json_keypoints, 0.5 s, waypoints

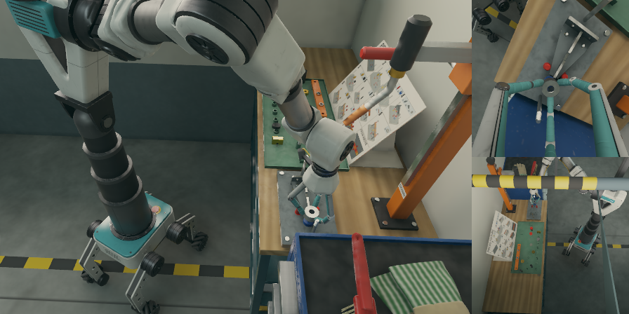R 100 -692 855, 10 -1 -100, 45 -89 6, 33, tips 0 -22 199, 19 12 199, -21 12 199. Base. Camera -433 -735 1583, 61 33 -72, 49 -87 2
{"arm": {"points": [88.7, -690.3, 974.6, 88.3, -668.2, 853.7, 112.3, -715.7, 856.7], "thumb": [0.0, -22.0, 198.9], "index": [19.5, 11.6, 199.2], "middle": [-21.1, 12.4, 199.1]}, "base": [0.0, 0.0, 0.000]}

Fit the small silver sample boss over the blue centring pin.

{"arm": {"points": [90.5, -689.7, 961.5, 92.6, -674.9, 840.9, 110.1, -709.5, 843.2], "thumb": [0.0, -7.0, 194.8], "index": [-0.3, -0.2, 192.2], "middle": [-1.3, -0.3, 192.1]}, "base": [0.1, 0.1, 0.000]}
